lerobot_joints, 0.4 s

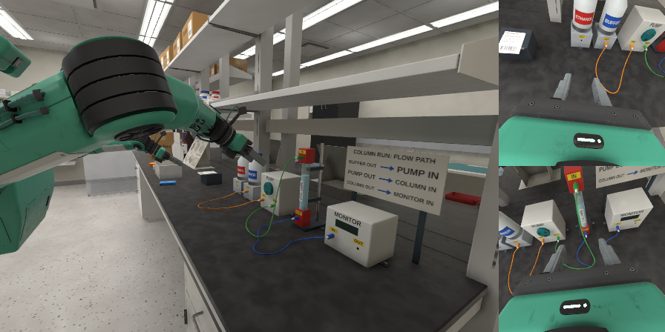R joints 117 39 -108 103 -121 62 75, 733 -170 1181, 81 3 -59, 2 -100 -1, 66. L joints 62 82 -57 124 -126 49 44, 607 397 1093, 84 -12 -53, -15 -99 0, 43. Torso joints 628. Base. Camera 358 -808 1293, 47 86 -18, 88 -48 2
{"right_j1.pos": 117.1, "right_j2.pos": 39.1, "right_j3.pos": -108.0, "right_j4.pos": 103.2, "right_j5.pos": -121.4, "right_j6.pos": 61.5, "right_j7.pos": 75.2, "right_grip.pos": 60, "left_j1.pos": 61.8, "left_j2.pos": 82.5, "left_j3.pos": -56.6, "left_j4.pos": 123.8, "left_j5.pos": -126.3, "left_j6.pos": 49.2, "left_j7.pos": 44.0, "left_grip.pos": 39, "t1.pos": 627.7, "forward.pos": 0.0, "left.pos": 0.0, "turn_left.pos": 0.0}

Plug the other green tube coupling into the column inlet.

{"right_j1.pos": 117.3, "right_j2.pos": 40.1, "right_j3.pos": -107.8, "right_j4.pos": 106.1, "right_j5.pos": -121.8, "right_j6.pos": 62.9, "right_j7.pos": 76.5, "right_grip.pos": 60, "left_j1.pos": 61.8, "left_j2.pos": 82.4, "left_j3.pos": -56.6, "left_j4.pos": 123.8, "left_j5.pos": -126.4, "left_j6.pos": 49.2, "left_j7.pos": 44.0, "left_grip.pos": 39, "t1.pos": 627.8, "forward.pos": -0.2, "left.pos": 0.0, "turn_left.pos": 0.0}
